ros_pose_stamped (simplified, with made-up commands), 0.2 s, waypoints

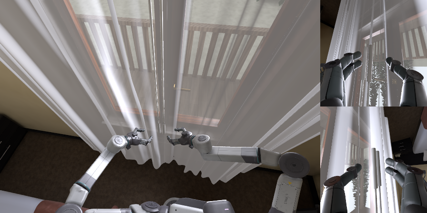R 492 215 1200, 37 73 -58, -89 46 0, 54, tips 0 -36 145, 12 35 146, -12 35 146. L 461 382 1201, 60 -51 -62, 65 76 0, 56, tips 0 37 146, 12 -36 147, -12 -36 147. Camera 37 187 2210, 54 12 -83, 18 -98 -3
right_pose: {position: {x: 0.4921, y: 0.2149, z: 1.2002}, orientation: {x: -0.462, y: 0.758, z: 0.240, w: 0.393}}
right_gripper: {position: 0.0544}
right_thumb: {thumb_x: 0.0000, thumb_y: -0.0364, thumb_z: 0.1454}
right_index: {index_x: 0.0115, index_y: 0.0351, index_z: 0.1464}
right_middle: {middle_x: -0.0115, middle_y: 0.0351, middle_z: 0.1464}
left_pose: {position: {x: 0.4607, y: 0.3824, z: 1.2012}, orientation: {x: 0.309, y: 0.845, z: -0.150, w: 0.410}}
left_gripper: {position: 0.0558}
left_thumb: {thumb_x: 0.0000, thumb_y: 0.0373, thumb_z: 0.1457}
left_index: {index_x: 0.0115, index_y: -0.0356, index_z: 0.1469}
left_middle: {middle_x: -0.0115, middle_y: -0.0356, middle_z: 0.1469}

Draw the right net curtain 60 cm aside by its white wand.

right_pose: {position: {x: 0.5010, y: 0.2315, z: 1.1998}, orientation: {x: -0.462, y: 0.758, z: 0.240, w: 0.393}}
right_gripper: {position: 0.0450}
right_thumb: {thumb_x: 0.0000, thumb_y: -0.0323, thumb_z: 0.1454}
right_index: {index_x: 0.0115, index_y: 0.0305, index_z: 0.1464}
right_middle: {middle_x: -0.0115, middle_y: 0.0305, middle_z: 0.1464}
left_pose: {position: {x: 0.4608, y: 0.3826, z: 1.2010}, orientation: {x: 0.309, y: 0.845, z: -0.150, w: 0.410}}
left_gripper: {position: 0.0562}
left_thumb: {thumb_x: 0.0000, thumb_y: 0.0372, thumb_z: 0.1460}
left_index: {index_x: 0.0115, index_y: -0.0359, index_z: 0.1469}
left_middle: {middle_x: -0.0115, middle_y: -0.0359, middle_z: 0.1469}
